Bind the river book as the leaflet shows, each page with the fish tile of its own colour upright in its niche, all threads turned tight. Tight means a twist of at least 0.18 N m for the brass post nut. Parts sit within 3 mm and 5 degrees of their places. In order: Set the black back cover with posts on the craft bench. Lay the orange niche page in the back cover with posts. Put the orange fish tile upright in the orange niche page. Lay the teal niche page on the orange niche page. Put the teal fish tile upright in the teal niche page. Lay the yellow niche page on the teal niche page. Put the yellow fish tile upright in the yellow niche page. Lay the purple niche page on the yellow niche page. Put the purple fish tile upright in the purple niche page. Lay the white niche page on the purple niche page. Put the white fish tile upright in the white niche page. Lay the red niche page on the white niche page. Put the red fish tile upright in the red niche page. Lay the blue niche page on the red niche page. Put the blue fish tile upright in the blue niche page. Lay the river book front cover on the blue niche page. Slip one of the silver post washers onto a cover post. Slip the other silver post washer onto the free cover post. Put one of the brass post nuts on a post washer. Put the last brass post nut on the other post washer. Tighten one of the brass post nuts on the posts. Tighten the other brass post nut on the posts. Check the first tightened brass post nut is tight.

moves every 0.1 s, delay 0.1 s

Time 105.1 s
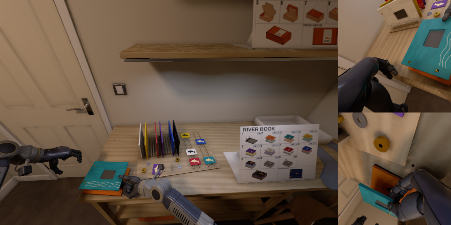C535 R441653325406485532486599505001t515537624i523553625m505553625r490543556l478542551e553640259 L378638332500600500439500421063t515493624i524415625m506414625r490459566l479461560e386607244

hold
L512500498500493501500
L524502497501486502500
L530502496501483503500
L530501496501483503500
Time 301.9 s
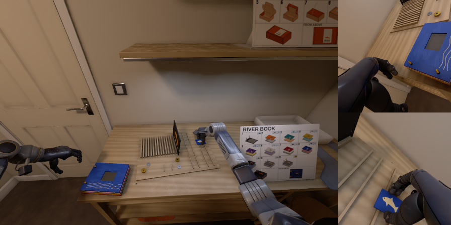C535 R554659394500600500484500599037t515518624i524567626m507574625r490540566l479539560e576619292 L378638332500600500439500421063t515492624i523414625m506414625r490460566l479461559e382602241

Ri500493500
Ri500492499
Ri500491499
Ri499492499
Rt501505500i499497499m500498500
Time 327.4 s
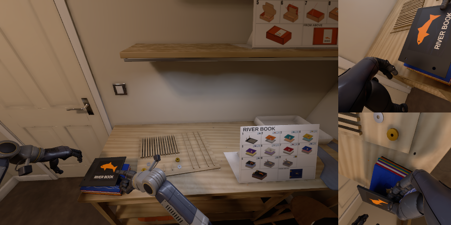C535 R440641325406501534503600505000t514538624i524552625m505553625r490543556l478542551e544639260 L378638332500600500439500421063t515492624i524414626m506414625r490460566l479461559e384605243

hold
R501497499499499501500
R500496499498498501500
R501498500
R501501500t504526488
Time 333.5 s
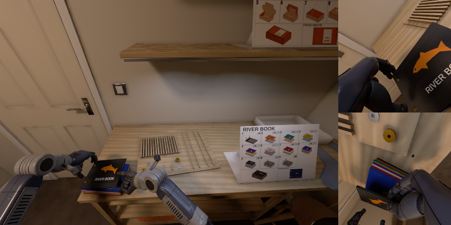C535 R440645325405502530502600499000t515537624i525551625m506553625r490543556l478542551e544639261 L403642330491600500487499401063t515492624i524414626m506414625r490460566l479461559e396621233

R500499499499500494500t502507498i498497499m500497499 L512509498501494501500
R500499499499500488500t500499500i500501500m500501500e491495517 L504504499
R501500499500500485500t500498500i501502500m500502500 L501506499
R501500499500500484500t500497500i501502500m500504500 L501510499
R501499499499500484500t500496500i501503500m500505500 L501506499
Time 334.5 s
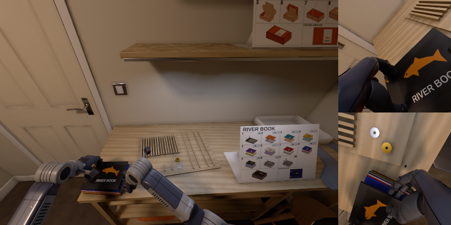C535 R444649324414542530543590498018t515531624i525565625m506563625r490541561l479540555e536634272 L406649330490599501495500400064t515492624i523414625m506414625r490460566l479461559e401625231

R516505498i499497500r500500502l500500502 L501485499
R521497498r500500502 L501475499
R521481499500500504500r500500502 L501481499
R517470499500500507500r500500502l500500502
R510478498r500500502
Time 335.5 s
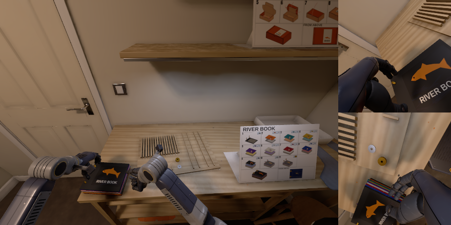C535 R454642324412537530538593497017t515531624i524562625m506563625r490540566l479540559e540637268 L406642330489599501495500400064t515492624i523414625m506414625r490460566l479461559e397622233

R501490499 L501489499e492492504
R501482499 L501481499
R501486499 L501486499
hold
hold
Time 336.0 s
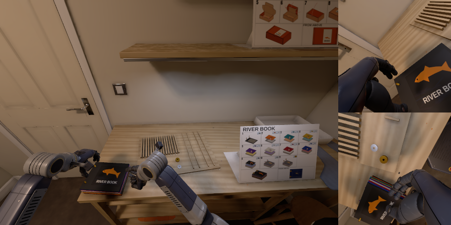C535 R454637324412537530538593497017t515531624i524562625m506563625r490540566l479540559e539636270 L406637330489599501495500400064t515492624i523414625m506414625r490460566l479461559e394619235

R501499499
hold
hold
hold
L500500499
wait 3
B500503500
B501511502
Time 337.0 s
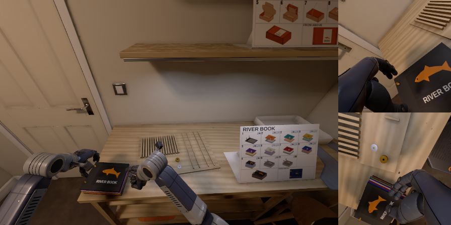C535 R454637324412537530538593497017t515531624i524562625m506563625r490540566l479540559e538636270 L406637330489599501495500400064t515492624i523414625m506414625r490460566l479461559e394619235

B503522504
B504533507
B505543508
B506551509
B507555510
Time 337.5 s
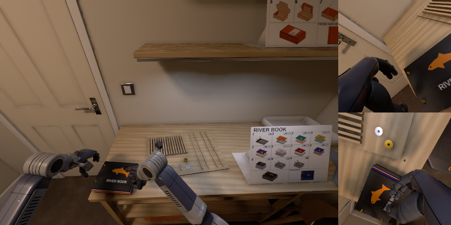C535 R454637324412537530538593497017t515531624i524562625m506563625r490540566l479540559e535636271 L405637330489599501495500400064t515492624i523414625m506414625r490460566l479461559e390619234

B507557511
B507557511
B506554510
B505548509
B505540508
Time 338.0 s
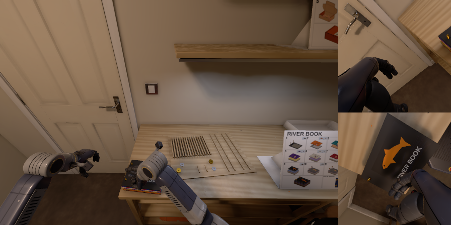C535 R455637324412537530538592497017t515531624i524562625m506563625r490540566l479540559e537636270 L406637329490599501495500400064t515492624i523414625m506414625r490460566l479461559e393619234

B504531506
B502520504
B501508502
hold
hold
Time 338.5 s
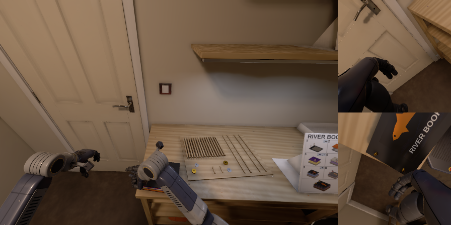C535 R455637324412537530538592497017t515531624i524562625m506563625r490540566l479540559e541636270 L407637330490599501495500400064t515492624i523414625m506414625r490460566l479461559e396619235

hold
hold
hold
hold
hold
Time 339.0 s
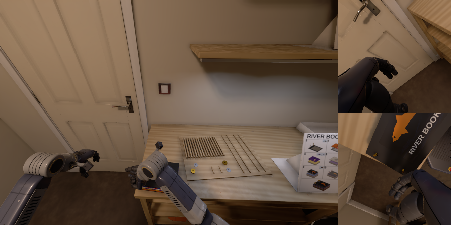C535 R454637324412537530538592497017t515531624i524562625m506563625r490540566l479540559e539636270 L406637330490599501495500400064t515492624i523414625m506414625r490460566l479461559e395619235

hold
R524501502501496494500t500492500i500508500m500508500 L505499503500504500500
R547502506501493487500t500496500i500505501m500505500 L508500508499508499500
R555502508501491485500t500488500i500512501m500512500 L510500510499509499500
R555501508501491485500t500497500i500503500m500503500 L510500510500509499500
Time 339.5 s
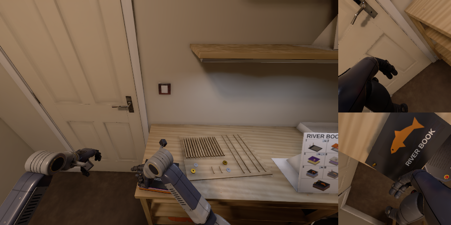C535 R467638326415547524549587501027t515526624i524568625m506568625r490540566l479540559e542636271 L408637332490600500488499401064t515492624i523414625m506414625r490460566l479461559e393618238

R555501507501491485500t500490500i500510500m500510500 L510499509500509498500
R553501506501491485500t500498500i500501500m500501500 L509499508500508498500
R542500504501493488500t500490500i500510500m500509500 L507500506500507499500
R529499503501495492500t500485500i500515500m500515500e515498508 L506499504500505500500
R523498503501496494500t500482500i500518500m500518500e528494517 L504499503500504500500
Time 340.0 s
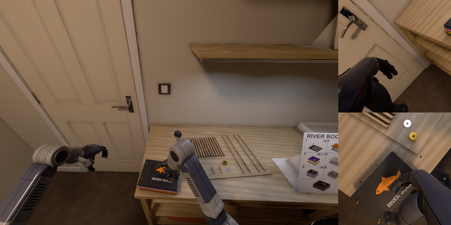C535 R493640329426566513567573512048t515515625i524579626m506578625r490540566l479540559e549636272 L412638337493600501473499404064t515492624i523414625m506414625r490460566l479461559e391616242

R523499503501497493500e537489522 L504499503500503499500
R527500503501496492500e542485522 L506499504500504499500
R537499504501494490500e550479522 L507500506500506499500
R543499505500493488500e550476519 L508500507500507499500
R530500502500495492500e531484510 L506499505
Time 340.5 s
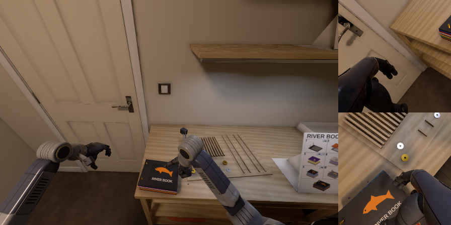C535 R510639331437577509577561520080t515499625i524594626m506594625r490540566l479540559e573627283 L415638340495600501464499407064t515492624i523414625m506414625r490460566l479461559e391614246

R511500500 L502499501500501500500
hold
hold
hold
hold
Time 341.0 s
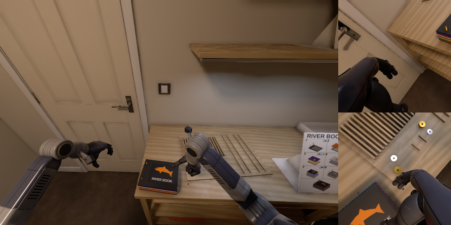C535 R515640332440580507579557522080t515499625i524594626m506594625r490540566l479540559e576626284 L416637341495600501462499408064t515492624i523414625m506414625r490460566l479461559e391614247

hold
R501500500
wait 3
Ri500501500m500499500 L501499499
Rt500497500i498504500m499486497
Rt500493499i495508499m498461481
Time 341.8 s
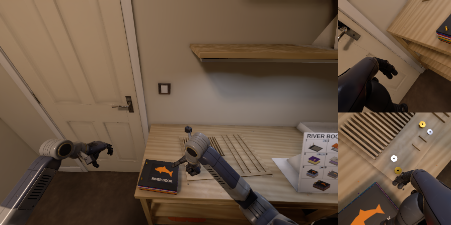C535 R515640332440580507579557522080t515499625i524595626m506594625r490540566l479540559e575626284 L416637341495600501462499408064t515492624i523414625m506414625r490460566l479461559e391614247

Rt500490499i493509498m499455463
Rt500491499i493507498m501468457
Ri496504499m502486471
Rm501496488
Rm500498493
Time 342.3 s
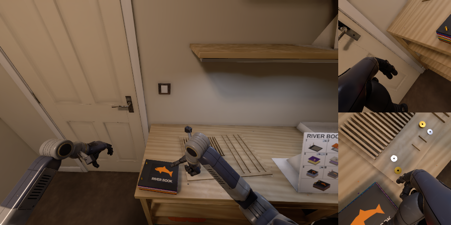C535 R515640332440580507579557522072t515488623i515606624m506545580r490540566l479540559e575626284 L416637341495600501462499408064t515492624i523414625m506414625r490460566l479461559e391614247

hold
R512502501500497497500t500513502i500492502e511494501 L502499501500502500500
R532508504501492491500t500517500i500489502e532484500 L505499504500505499500
R547512506502489487500t500515498i500488501e547474497 L508499507500507499500
R552513505502488486500t500511492i500494499e546474492 L509500508500508499500
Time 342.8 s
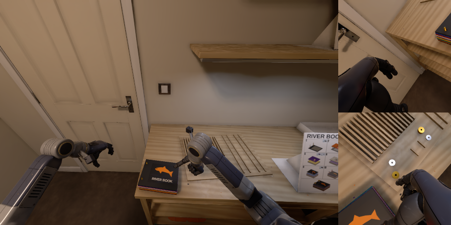C535 R524642333447585504582550529052t515501624i515594627m506543574r490540566l479540559e588620283 L417638342496600501457499410064t515492624i523414625m506414625r490460566l479461559e391613249

R552513505502488486500t501512485e537480486 L509500507500508499500
R550513505503488486500t501510486i500494490e530486482 L507499507500507499500
R549513505503488486500t501511490i500490484e526486481 L507499507500507499500
R549513505503488485500i501489483e524486480 L507500507499507499500
R550513506503489485500t500505498i501491490e522485480 L507500507499507499500
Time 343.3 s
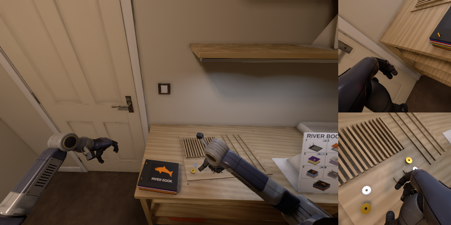C535 R553650337471596498582526550029t516518608i515581614m506543574r490540566l479540559e605611273 L421638347498600501445500417064t515492624i523414625m506414625r490460566l479461559e390610255

R550514505502489486500t500503499i499500501e518489477 L508500507500508499500
R550514505502488486500t501508498i500496501m500500498r500500498l500500499 L507500507500508499500
R549514505503488486500t500498500i501497498m501500500r499500500l500499500 L507500508500507499500
R537510503502491489500t500502499i502490494m500500498r500500499l500500499 L506500506500505499500
R518504501501496495500t500507498i502487494m500500497r500500497l500500497
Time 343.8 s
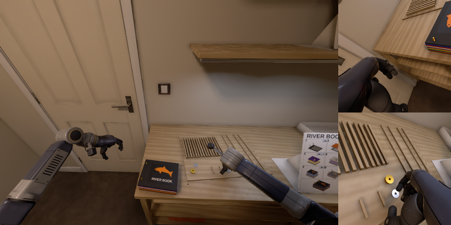C535 R581659340498600499573502568019t517524606i517573608m506543573r490540565l479539559e613605261 L425638352500600500433500425064t515492624i523414625m506414625r490460566l479461559e391608262

Rt500498500i500499500m500500501r500500501l500500501
Rt500497501i499504502
Rm500500502r500500502l500500502
Rm500500501r500501501
hold
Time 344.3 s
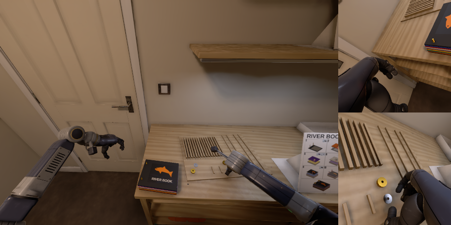C535 R583659340500600500571500570020t516522606i517571607m506543574r490540566l478539559e614604260 L425638352500600500433500426064t515492624i523414625m506414625r490460566l479461559e391608262

R498499499
hold
hold
hold
R504511502
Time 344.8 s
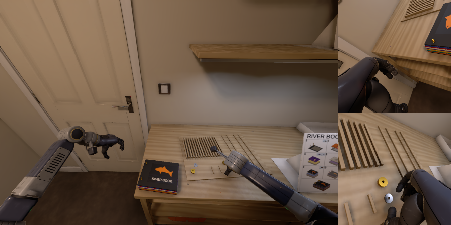C535 R583659340500600500572500570020t517522606i517571607m506543574r490541566l478539559e614605260 L425638352500600500433500426064t515492624i523414625m506414625r490460566l479461559e391608262

R507521505e498504501
R505518504501500500500e498503501
R502510501
R500504499
hold
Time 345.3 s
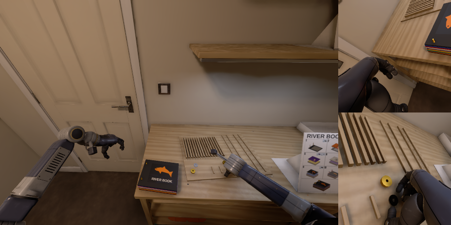C535 R585667342500600500572500570020t516522606i517571607m506543574r490541566l478539559e613606260 L425638352500600500433500426064t515492624i523414625m506414625r490460566l479461559e391608262

Rt500504500i500497501
Rt501505500i501496501
hold
Ri501495500
Ri500495500
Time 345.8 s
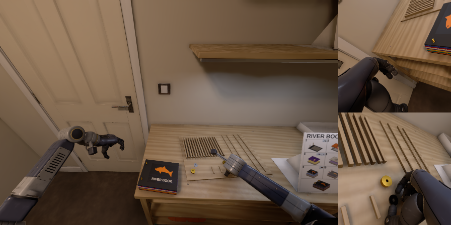C535 R585667342500600501572500570013t517527606i518567607m506543574r490541566l478539559e613606260 L425638352500600500433500426064t515492624i523414625m506414625r490460566l479461559e391608262

Rt500501500
Rt500502500i500496500
Rt500503500i500496500
Rt500504500i500496501
Rt500499500i500500501
Rt500502499i500498499m500500498r500500498l501500499
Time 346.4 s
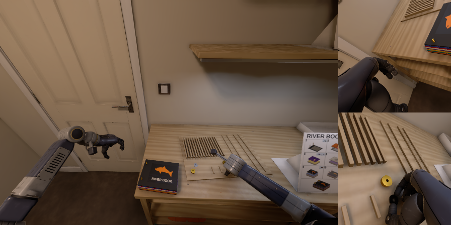C535 R585666342500600501572500570008t517529607i518562608m506543574r490541566l478539559e613606260 L425638352500600500433500426064t515492624i523414625m506414625r490460566l479461559e391608262

Rt501503498i501497498m500500497r500500497l501500497
Rt501504498i501496498m500500497
Rm500500497r500500497
Rm500500497r500500497l500500498
Rt499503499m500500497l500500498
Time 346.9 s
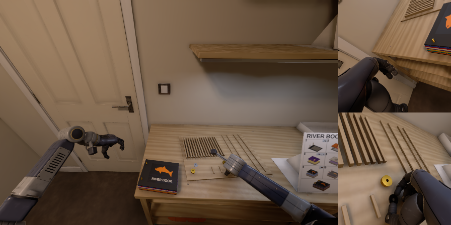C535 R584667342500600500572500570008t518530606i518563608m506543570r490540562l479539556e613606260 L425638352500600500433500426064t515492624i523414625m506414625r490460566l479461559e391608262

Rm500500497r500500497l500501498
R500499499 L500499498
R499493499500499500500m500500497r500501498l500501498 L502499489
R496485499500498500500 L505499479
R479479496500494500500 L505499474e497507481
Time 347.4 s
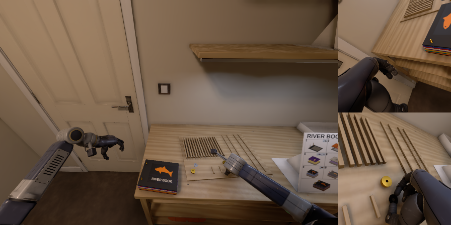C535 R584664342500600500571500571008t518530607i518562608m506543565r490541559l478541553e613605260 L426638347500600500433500426064t515492624i523414625m506414625r490460566l479461559e391610258

R461476493500489500500m500501499r500501498l500501499 L505499473e497506481
R452475492500486500500 L504500474
R450477492500485500500e494496525 L505500475
R449481492500485500500e491496529 L505500475
R448485492500485500500e487499531 L505500476
